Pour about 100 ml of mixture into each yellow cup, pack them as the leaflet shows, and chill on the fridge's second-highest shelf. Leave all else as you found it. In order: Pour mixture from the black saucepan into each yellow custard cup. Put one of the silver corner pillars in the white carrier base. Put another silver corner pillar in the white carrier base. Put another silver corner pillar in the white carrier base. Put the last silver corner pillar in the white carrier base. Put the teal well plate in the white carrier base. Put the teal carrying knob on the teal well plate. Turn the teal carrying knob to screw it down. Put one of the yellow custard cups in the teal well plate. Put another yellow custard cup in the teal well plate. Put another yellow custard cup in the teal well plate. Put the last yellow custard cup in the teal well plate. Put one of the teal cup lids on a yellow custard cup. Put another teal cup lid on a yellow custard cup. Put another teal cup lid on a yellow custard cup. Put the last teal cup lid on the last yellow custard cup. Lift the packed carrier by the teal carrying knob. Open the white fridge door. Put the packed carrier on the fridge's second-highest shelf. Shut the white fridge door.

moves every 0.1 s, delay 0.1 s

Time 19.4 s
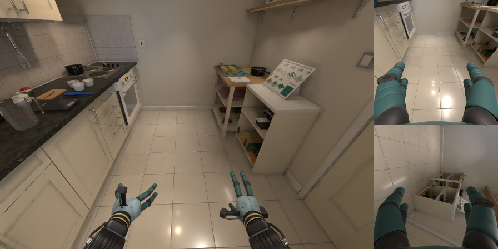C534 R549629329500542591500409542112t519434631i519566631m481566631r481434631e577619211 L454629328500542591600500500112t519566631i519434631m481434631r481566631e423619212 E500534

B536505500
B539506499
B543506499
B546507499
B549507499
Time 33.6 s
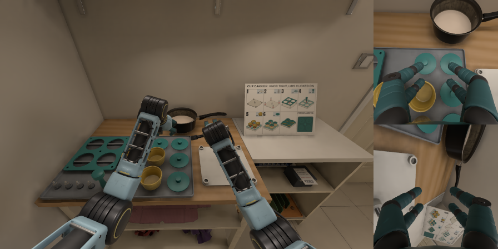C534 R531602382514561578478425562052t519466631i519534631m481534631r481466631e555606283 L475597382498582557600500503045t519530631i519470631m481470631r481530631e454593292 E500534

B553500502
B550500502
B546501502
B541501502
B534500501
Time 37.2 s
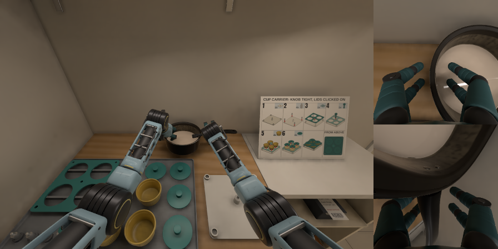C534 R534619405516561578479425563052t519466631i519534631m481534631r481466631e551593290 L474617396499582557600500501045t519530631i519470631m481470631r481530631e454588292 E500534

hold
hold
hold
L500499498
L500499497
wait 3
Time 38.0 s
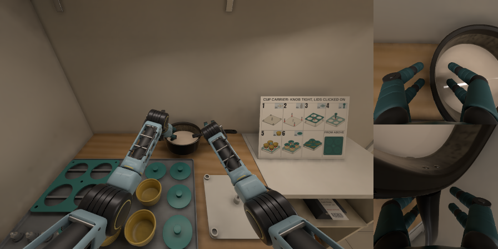C534 R534619405515561578479425563052t519466631i519534631m481534631r481466631e551593290 L474617396499582557600500501045t519530631i519470631m481470631r481530631e454589292 E500534

Rt500505500i500495500m500495500r500505500 Lt500495500i500505500m500505500r500495500
hold
Rt500505500i500495500m500495500r500505500 Lt500495500i500505500m500505500r500495500
Rt500505500i500495500m500495500r500505500 Lt500495500i500505500m500505500r500495500
Rt500505500i500495500m500495500r500505500 Lt500495500i500506500m500506500r500495500
Rt500505500i500495500m500495500r500505500 Lt500495500r500495500
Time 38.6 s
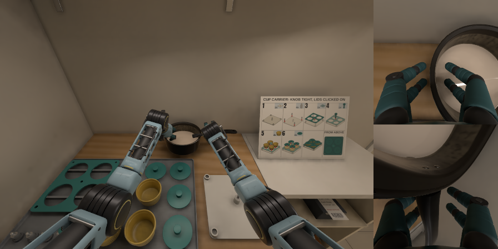C534 R534619405515561578479425563038t519473631i519528631m481528631r481473631e551593290 L474617396499582557600500501031t519523631i519476631m481476631r481524631e454589292 E500534

Rt500505500i500495500m500495500r500505500 Lt500495500i500505500m500505500r500495500
Rt500505500i500495500m500495500r500505500 Lt500495500i500505500m500506500r500495500
Rt500505500i500495500m500495500r500505500 Lt500495500i500505500r500495500
Rt500505500i500495500m500495500r500505500 Lt500495500i500505500m500505500r500495500
Rt500505500i500495500m500495500r500505500 Lt500495500i500505500m500506500r500495500
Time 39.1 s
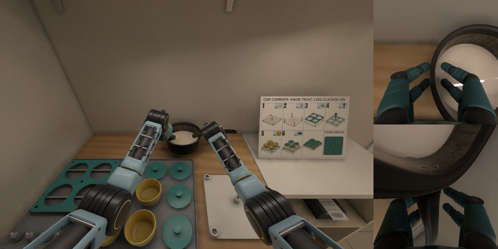C534 R534619405515561578479425563024t519481631i519521631m481521631r481479631e551593290 L474617396499582557600500501016t519516631i519483631m481484631r481517631e454589292 E500534

Rt500505500i500495500m500495500r500505500 Lt500495500i500505500r500495500
Rt500505500i500495500m500495500r500505500 Lt500495500i500505500m500505500r500495500
Rt500505500i500495500m500495500r500505500 Lt500495500i500505500m500506500r500495500
Rt500505500i500495500m500495500r500505500 Lt500495500i500505500r500495500
Rt500505500i500495500m500495500r500505500 Lt500495500i500505500m500506500r500495500
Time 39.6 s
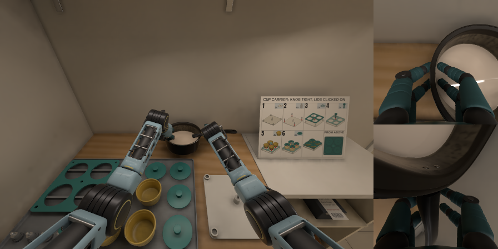C534 R534619405515561578479425563009t519488631i519514631m481514631r481486631e551593290 L474617396499582557600500501003t519509631i519490631m481491631r481510631e454589292 E500534

Rt500505500i500495500m500495500r500505500 Lt500500499i500505500m500505500r500495500
Rt500505500i500495500m500495500r500505500 Lt500495498i500508497m500508497r500492497
Rt500505500i500495500m500495500r500505500 Lt500484491i500523487m500523486r500478487
Ri500495500m500495500r500505500 Lt500475485i500534475m500534474r500466475
Rt500503499i500495498m500495498r500505498 Lt500474483i500536471m500537470r500463470
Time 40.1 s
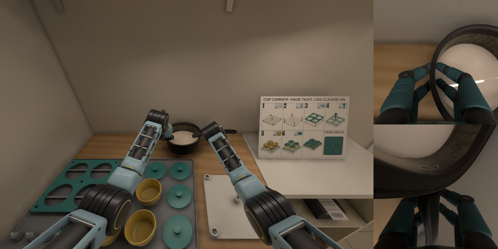C534 R534619405515561578479425563000t519494631i519508631m481508631r481492631e551593290 L474617396499582557600500501000t519507631i519493631m481494631r481508631e454589292 E500534

Rt500506497i500491496m500492496r500508496 Lr500464471
R500499498t500505498i500493497m500494497r500506497 Lm500536471
Rm500495498r500505498
Ri500494498
Rt500503498
Ri500495497r500504498
Rm500496498
L499498498
Rt500503499i500495498
R500498498
hold
Ri500495498
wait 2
R499493500t500502499 L499495497
R498487502i500496498 L499491497
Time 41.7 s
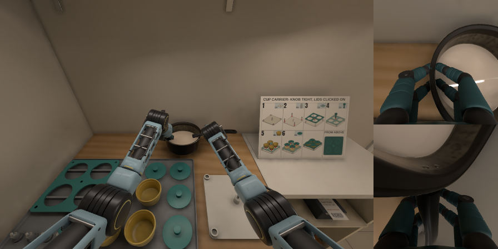C534 R534619405515561578479425563000t519495631i519508631m481506631r481494631e551593290 L474617396499582557600500501000t518506630i519494631m481494631r481507631e454589291 E500534

R498480502 L499484498
R498474501 L500476498
R499466498 L501466497t500476485i500536471r500464471
R500460497r500503498 L501459496
R500455497t500504498m500497498 L501453497
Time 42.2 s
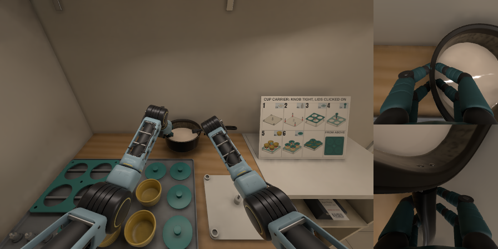C534 R534610406515561578479425563000t519493631i519507630m481506631r481494631e551589291 L473610395499582557600500502000t518506630i519494631m481494631r481507631e454586292 E500534

R500452497 L501452497
R500452497i500496499 L501451497
R500451497 L501451497
R500452497t500504499 L501452497
R500454497 L501454497
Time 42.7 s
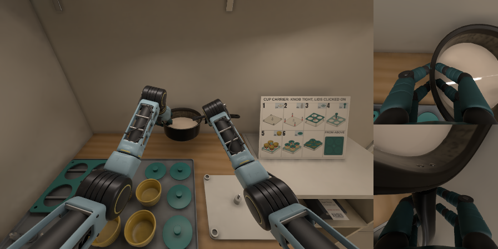C534 R534591406515561578479425562000t519493631i519506631m481507630r481494630e550582294 L473591395499582557600500501000t518506630i519494631m481494631r481507631e455576296 E500534

R499460497 L501460497
R499467497t500505498 L500466497
R499476497 L500476496
R499483497 L500483497
L501490497
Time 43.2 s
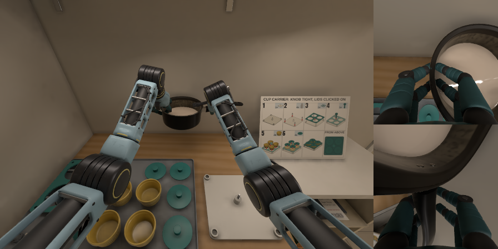C534 R534578406515561578479425562000t519493631i519506631m481507630r481494630e549576296 L473577395499582557600500501000t518506630i519494631m481494631r481507631e455568298 E500534

hold
R500497497 Lt501477486m500536470
hold
hold
B498502500
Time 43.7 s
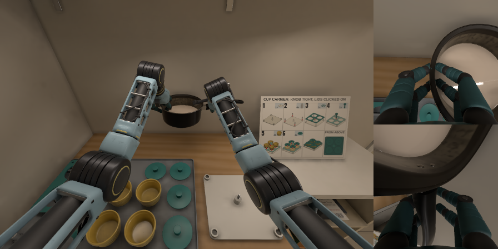C534 R534576406515561578478425562000t519493631i519506631m481507630r481494630e549575297 L474575395499582557600500501000t519506630i519494631m481495631r481507631e456566298 E500534

B490507500
B479514500
B468522501
B460528501
B452533501
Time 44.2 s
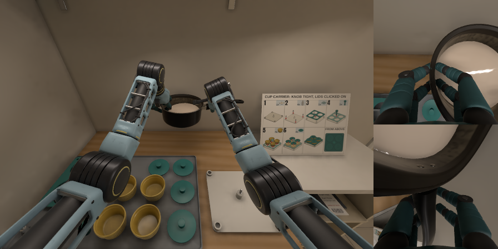C534 R533576405515561578479425563000t519493631i519506631m481507630r481494630e547575293 L473575394499582557600500501000t519506630i519494631m481495631r481507631e453567294 E500534

L498498496 B447536501
B445538501
B446538501
B448536501
B453532501
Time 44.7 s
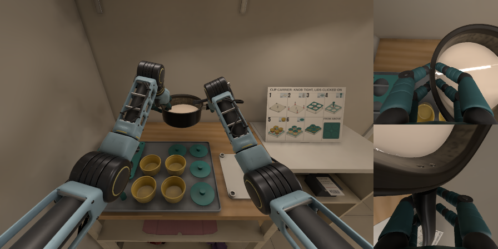C534 R534576406515560578478425562000t519493631i519506631m481507630r481494630e548575294 L474575395499582557600500501000t519506630i519494631m481495631r481507631e454567296 E500534

B461527501
B470521501
B481514500
B491506500
hold
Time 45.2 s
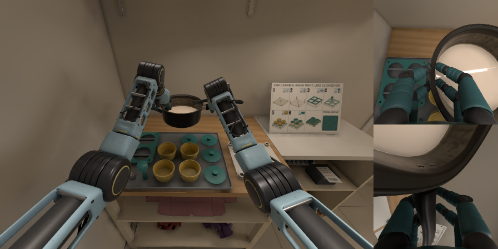C534 R534576406516560578478425562000t519493631i519506631m481507630r481494630e550575298 L474575396499582557600500501000t519506630i519494631m481495631r481507631e456566299 E500534

hold
hold
hold
hold
Lt500478487i500536470r500463470
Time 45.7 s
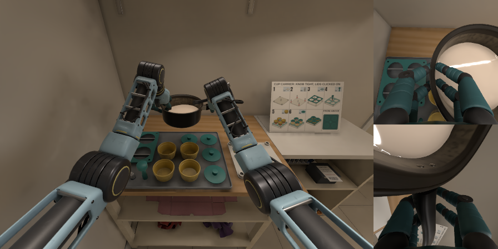C534 R534576406515560578479425562000t519493631i519506631m481507630r481494630e549575297 L473575395499582557600500501000t519506630i519494631m481495631r481507631e456567298 E500534

hold
Rr500503499
hold
hold
R500499497500500500500
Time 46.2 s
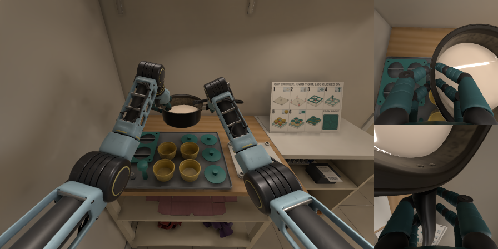C534 R534576406515561578479425562000t519493631i519506631m481507630r481493630e549575297 L473576395499582557600500502000t518506630i519494631m481495631r481507631e456567298 E500534

R500503497e499501501 L500502496e500501501
R500510497e499509501 L500509497e500508501
R500519497e499518501 L500519497e500518501
R500526497e499524501 L500527497e500525500
R500532497e499527500 L500532497e500530500
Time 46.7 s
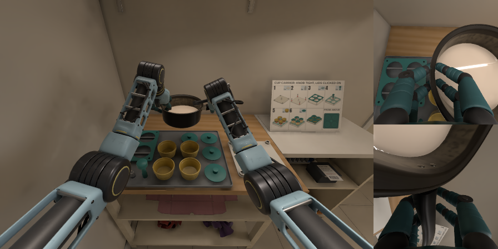C534 R534576406515560578478425562000t519493631i519506631m481507630r481493630e549577297 L473575395499582557600500501000t518506630i519494631m481495631r481507631e455568298 E500534

R500530497e499526500 L500530497e500528500
R500527497e499524501 L500527497e500525500
R500523497e499522501 L500523497e500523501
R500522497e499522501 L500522496e500522501
R500519497e499519502 L500518497e501519501
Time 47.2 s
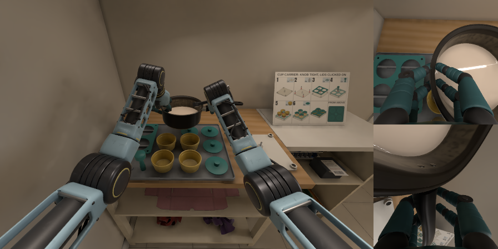C534 R534578406515560578478425562000t519493631i519506631m481507630r481493630e549577296 L474577395499582557600500501000t518506630i519494631m481495631r481507631e455569298 E500534

R500511497r500504499e499512501 L500511497
hold
hold
L500497496
Rm500496499
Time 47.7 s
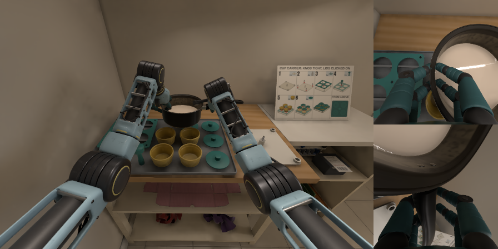C534 R534576406515560578478425562000t519493631i519506631m481507630r481494630e549575297 L473575395499582557600500501000t518506630i519494631m481495631r481507631e456567298 E500534

hold
hold
R500499497 L500498497501500500500
R501500497501501500500 L501499498502500500500
R503500498502501500500 L502500499504501500500
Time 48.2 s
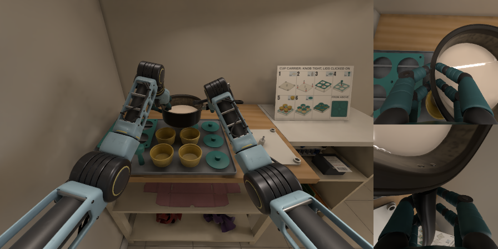C534 R534577406515560578478425562000t519493631i519506631m481507631r481494631e549576297 L473576395499582557600500502000t518506630i519494631m481495631r481507631e456567298 E500534

R504498499504501500500 L504500500505501500500
R505496501505501501500 L505499501508501500500
R505495501506501501500 L505497501509500500500
R506493502507501501500 L506495502511500500500
R507491502508501500500 L507494502512500500500t501478488r500463469
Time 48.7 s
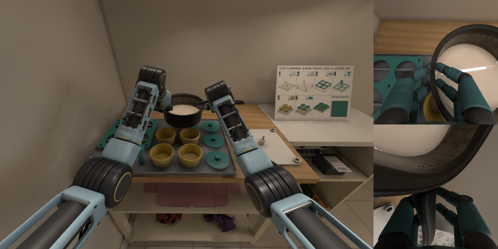C534 R535576407516556582479421558000t519493631i519506631m481507631r481494631e550578296 L475576396499577564600500501000t518506630i519494631m481495631r481507631e456572297 E500534

R508491502509501500500r500503498 L508494503513500500500
R509490502510501500500 L509493502514500500500
R509489502510501501500 L509492502515500500500
R509489501510501501500 L509493502515501500500
R508491500510501501500 L508494502514500500500
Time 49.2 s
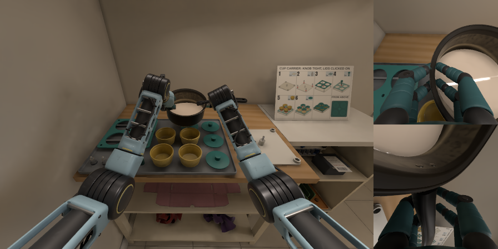C534 R539573409517544588480414547000t519493631i519506631m481506631r481493630e553582295 L478574399499564577600500501000t519506630i519494631m481495631r481507631e456579295 E500534

R507493500509501500500 L507497501514500500500
R507496499509501500500 L507499500513500500500
R507497499508501500500 L507500500512500500500
R506499498507501501500 L506501500511500500500
R505499498506501501500 L505502500509500499500
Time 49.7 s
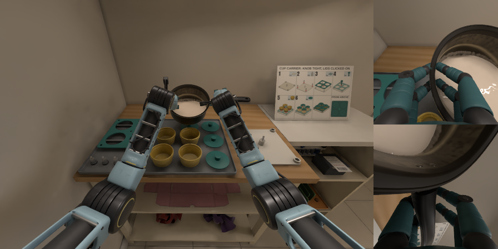C534 R542571410518530593481408534000t519493631i519506631m481506630r481493630e556587293 L482574401499546589600500501000t519506630i519494631m481495631r481507631e456588291 E500534

R503501498505500501500 L503502499507500499500
R502502498 L502503498505500500500
R501501497503500500500 L501502497505500500500
R501499495503501500500 L501500496506500500500
R500497494505501501500 L500498496507500500500
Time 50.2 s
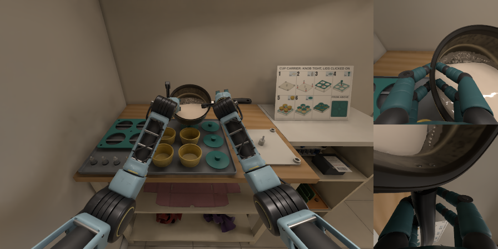C534 R544572411518524595482406528000t519493631i519506631m481506630r481493630e557590291 L483575401499538592600500501000t519506630i519494631m481494631r481507631e456592289 E500534

R500495494505501501500 L500497495508500500500
R500496495504500501500t500504499 L500497495507500500500
R500497496503500500500 L500498496506500500500
hold
R499499496501501501500i500497498 L499499497
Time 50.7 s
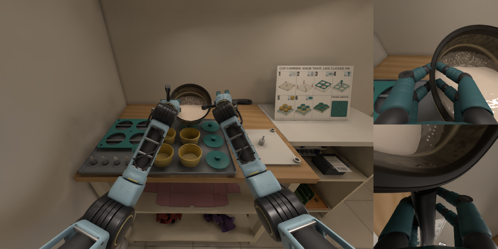C534 R544572410519519596482404522000t519493631i519506631m481506630r481493630e558593290 L483575401499530595600500501000t519506630i519494631m481494631r481507631e455595287 E500534

R499498497501501501500 L499499497502500499500
R499498497
R499498497501500500500
L500498498501500500500
R500498497
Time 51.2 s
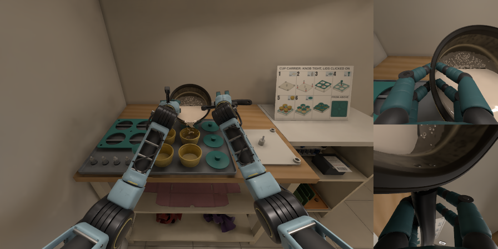C534 R544572409520517597482404520000t519494631i519507630m481506630r481493630e558594290 L483576400499527596600500501000t519506630i519494630m481494631r481507631e454597286 E500534

L500498497502500500500
R500498497 L500498497
hold
hold
L500498498
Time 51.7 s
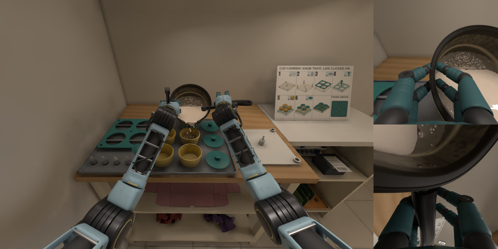C534 R544572409519516597482404520000t519494631i519507630m481506630r481493630e558594289 L483576400499526597600500501000t519506630i519494630m481494631r481507631e454597286 E500534

R500498498500500501500
hold
hold
Ri500496499
hold
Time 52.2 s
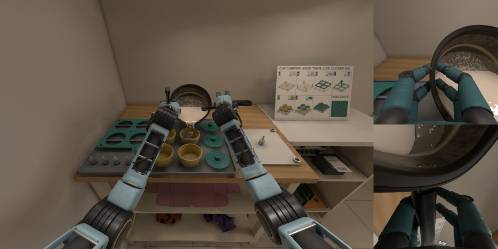C534 R544572409519516597483403519000t519494631i519507630m481506630r481493630e558594289 L483576400499526597600500501000t519506630i519494631m481494631r481507631e454597286 E500534

R499498497500500500500
L500498497
L500498497501500500500
Rm500497498
Ri500496498 L500498497502500500500
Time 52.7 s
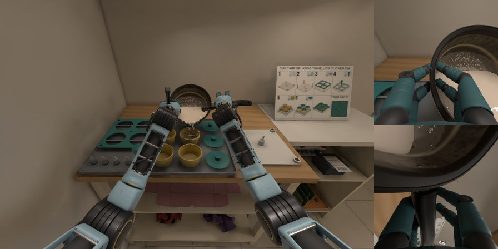C534 R544572409519516597482403519000t519493631i519507631m481506630r481493630e558594289 L483576400499526597600500501000t519506630i519494631m481494631r481507631e454597285 E500534

hold
R500497497501500501500m500497499
hold
Rr500503499 L500497498501500499500
R499497497500501500500
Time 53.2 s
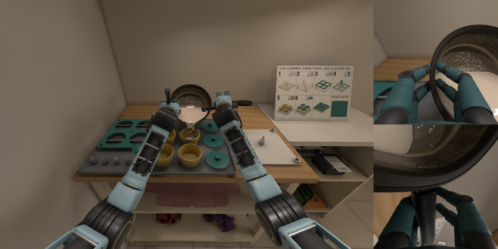C534 R544572409519515597483403518000t519493631i519506631m481507630r481493630e558595289 L483576400499525597600500501000t519506630i519494631m481494631r481507631e454598285 E500534

L499497498502500500500e497499502
Le496499502
hold
R500498497500500501500 L500497497
hold
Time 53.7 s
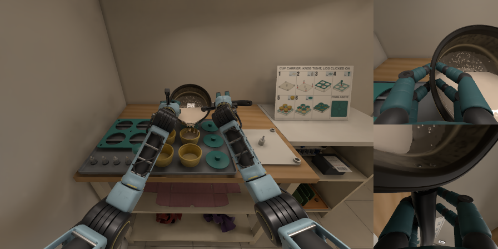C534 R544572409520514597482403518000t519493631i519506631m481507630r481493630e558595289 L483576400499523597600500501000t519506630i519494631m481494631r481507631e453598285 E500534

hold
L500498498
Rr500504499
hold
hold
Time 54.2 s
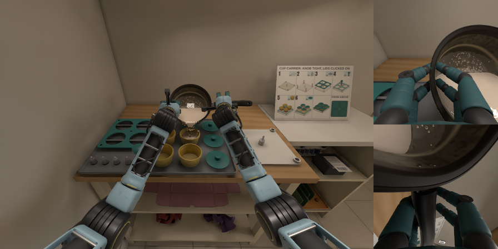C534 R544572408519514597483403518000t519493631i519506631m481507630r481493630e558595289 L483576400499523597600500501000t519506630i519494631m481494631r481507631e453598285 E500534

hold
Ri500497498
hold
R499497498
L500497498
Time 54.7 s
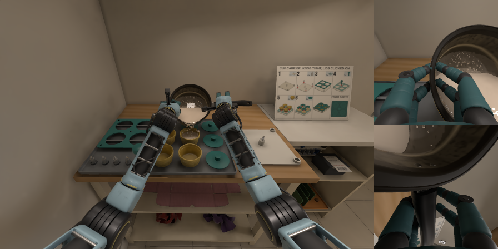C534 R544572408519514597483403518000t519493631i519507630m481507630r481494631e558595289 L483576400499523597600500501000t519506630i519494631m481494631r481507631e453598285 E500534

R499496498 L500496498
hold
R500496498499500500500 L500496498
R500497499498500500500 L500496498498500500500
R500497500497500500500i500496499 L500496499497500500500
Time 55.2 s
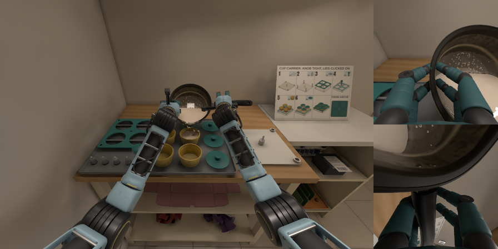C534 R544572409519514597483403518000t519493631i519507630m481507630r481494631e558595289 L483576400499523597600500501000t519506630i519494631m481494631r481507631e453598285 E500534

R499498500496500500500 L500496499495500500500
R499498500496500500500 L500497500495499499500
R499497500496500500500 L500496500495500499500t500479488m500536469
R500497500496500500500 L500497499496500500500
L500496499497500500500
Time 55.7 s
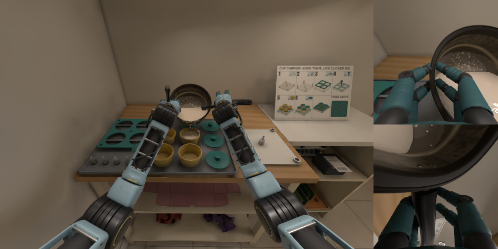C534 R544572410519519596482404522000t519493631i519507631m481507630r481494631e558592291 L483575401499531595600500501000t519506630i519494630m481494631r481507630e454595287 E500534

L499497498
hold
R499498498
hold
hold
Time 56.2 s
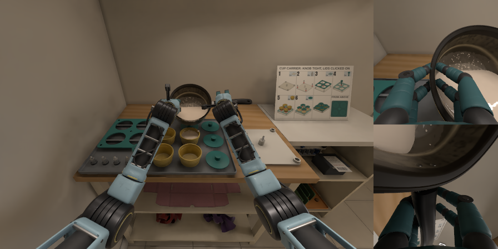C534 R544572410519521596482405524000t519494631i519507631m481507630r481494631e557592291 L483575401499533594600500501000t518506630i519494630m481494630r481507630e455594288 E500534

L500498498
hold
hold
hold
hold
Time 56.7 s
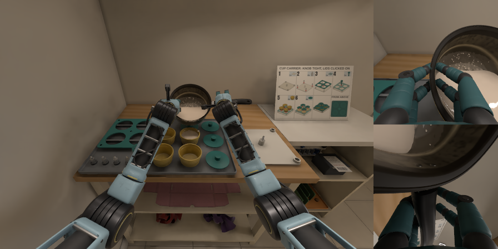C534 R544572410519521596482405524000t519494631i519507631m481507630r481494631e557592291 L483575401499533594600500501000t518506630i519494630m481494630r481507630e455594288 E500534

hold
hold
hold
hold
R497497497 L497497498
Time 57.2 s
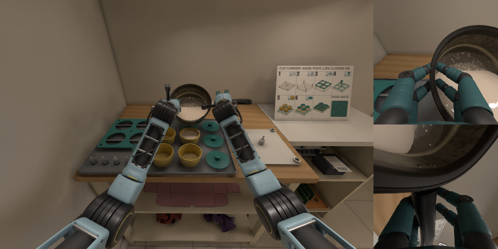C534 R544572410519521596482405524000t519493631i519507631m481507630r481494631e557592291 L483575401499533594600500501000t518506630i519494630m481494630r481507630e455594288 E500534

R493497497 L493498498
R487498498 L487498498
R481500498 L481499497
R475500498 L476500497
R471500497 L472500498
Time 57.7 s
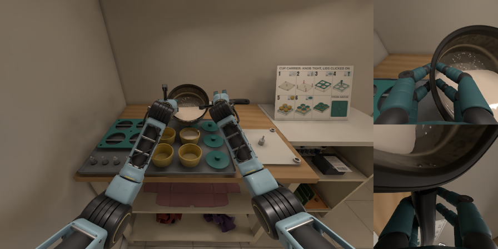C534 R540572410519520596482405524000t519494631i519507631m481507630r481494631e554591291 L479575401499533594600500501000t518506630i519494630m481494630r481507630e452596287 E500534

R468499497 L469499498
R467499498 L467499498
R467497498 L467497498e480503499
R469497498 L469496498e480501500
R472495497 L472495498
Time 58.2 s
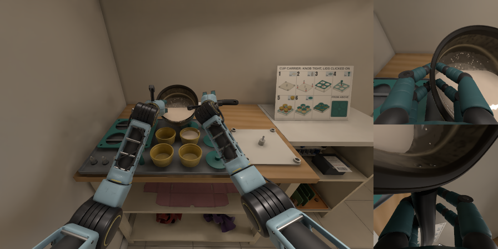C534 R526573410519520596482405524000t519493631i519507631m481507630r481494631e547587292 L465576401499533594600500501000t518506630i519494630m481494630r481507630e444598286 E500534

R475495497 L476495498
R482495497 L482496498
R487497497 L488496498501500500500
R494498496501500501500 L494497497503500500500
R498497495503500501500 L498498496505500500500
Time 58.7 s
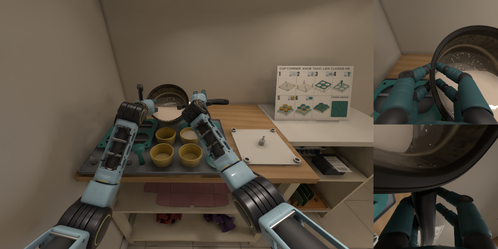C534 R518572410519520596482405524000t519493631i519507631m481507630r481494631e542583292 L457575401499532595600500501000t518506630i519494630m481494630r481507630e440598286 E500534

R500497494505500501500 L500498495508500500500
R501496493506500501500 L501498495509500500500
R501498494505501501500 L501499495508500500500i500536469m500536470
R501498495 L501500496506500500500
R501500496502501501500 L501500497
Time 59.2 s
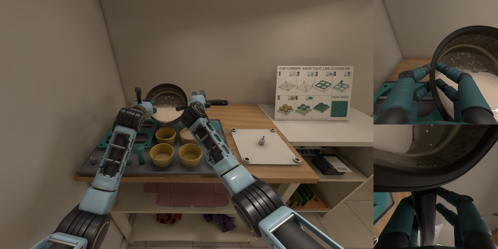C534 R517571408520514597482403517000t519493631i519507631m481507630r481494631e543587291 L456575400500523597600500501000t518506630i519494630m481494630r481507630e439603282 E500534

L501499497
L501499497502499500500
R501497497501500500500
L501498497502500500500
hold
